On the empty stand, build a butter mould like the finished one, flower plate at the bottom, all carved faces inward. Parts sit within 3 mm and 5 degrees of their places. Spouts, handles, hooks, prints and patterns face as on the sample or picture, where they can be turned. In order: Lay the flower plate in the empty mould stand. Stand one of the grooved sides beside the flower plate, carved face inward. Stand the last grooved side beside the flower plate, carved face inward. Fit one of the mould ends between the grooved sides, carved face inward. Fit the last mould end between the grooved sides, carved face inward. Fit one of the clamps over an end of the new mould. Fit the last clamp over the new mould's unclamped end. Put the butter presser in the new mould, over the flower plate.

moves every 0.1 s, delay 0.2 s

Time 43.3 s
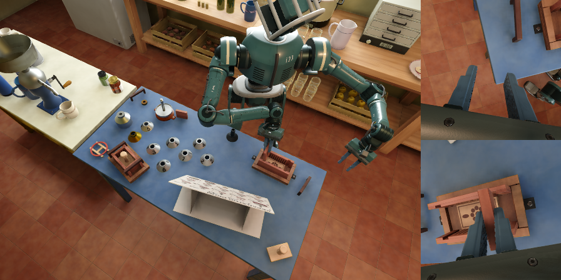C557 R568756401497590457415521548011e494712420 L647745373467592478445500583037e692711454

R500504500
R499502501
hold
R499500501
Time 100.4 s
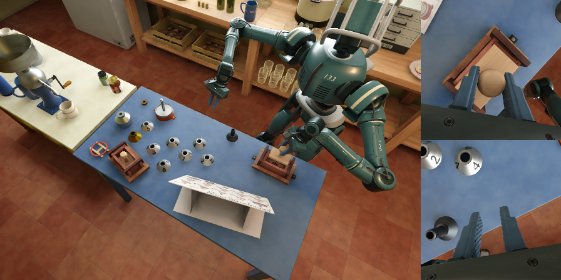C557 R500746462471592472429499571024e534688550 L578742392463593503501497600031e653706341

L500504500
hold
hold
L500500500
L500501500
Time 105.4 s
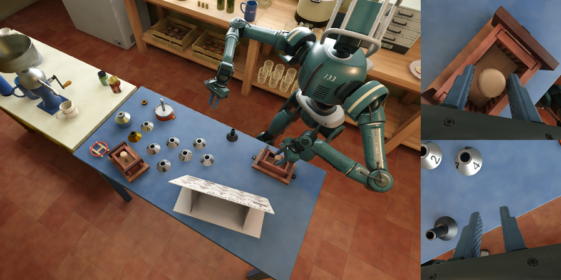C557 R500746462471592472429499571024e534688550 L578765394458591502502499600044e659716344

L500487500
L501474499
L502462497
L504455492499500500540
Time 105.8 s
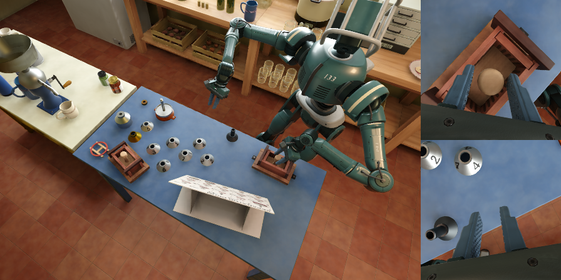C557 R500746462471592472429499571024e534688550 L578761393458591502501499600044e659715343

L509456484500500500540
L515463475500500500540
L520475467500500500540
L522486461500500500540
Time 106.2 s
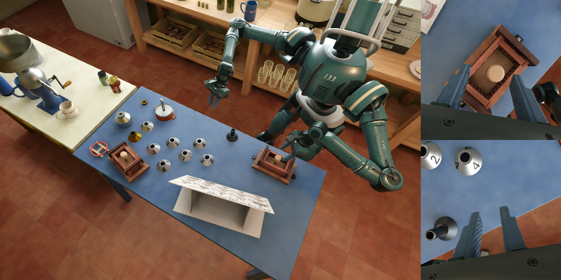C557 R500746462471592472429499571024e534688550 L582741387458591501501499600062e665704340

L523494458500500499540
L521501462
L516508473500500500500
L509511485
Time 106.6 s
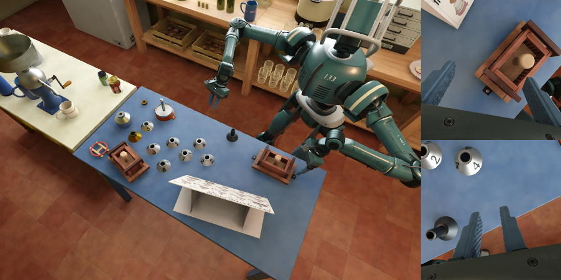C557 R500746462471592472429499571024e534688551 L592737370458591501501499600098e685693343

L503507494
L501502498
hold
hold
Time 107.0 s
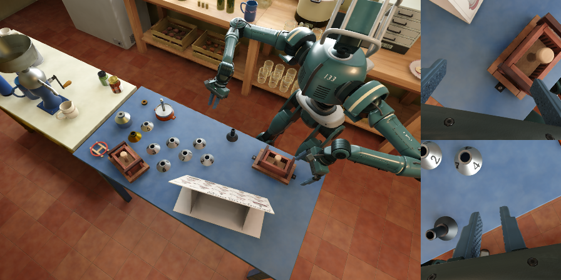C557 R500746462471592472429499571024e534688551 L594740365458591501502499600110e690691345

hold
hold
hold
hold
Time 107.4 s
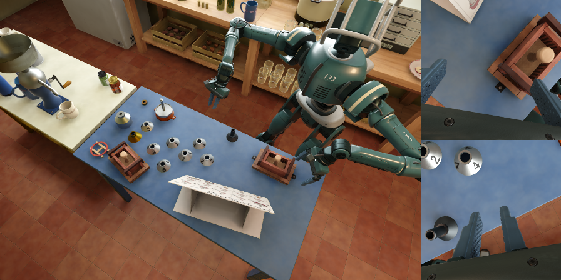C557 R500746462471592472429499571024e534688550 L594740365458591501501499600110e690691345

hold
hold
hold
hold
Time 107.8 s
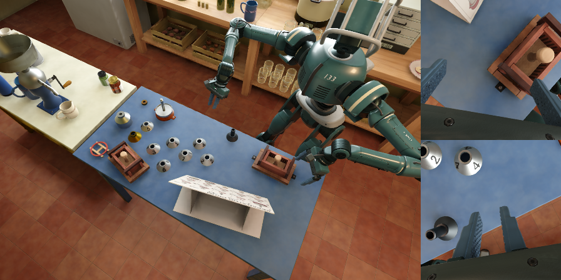C557 R500746462471592472429499571024e534688550 L594740365458591501501499600110e690691345

done
